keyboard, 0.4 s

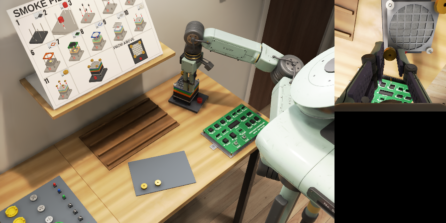R 101 1036 1164, 0 100 0, 51 0 86, 20. Base. Camera 1164, 0 71 70, 100 -1 0

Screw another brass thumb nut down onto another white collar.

> f3 s1 e25 x6
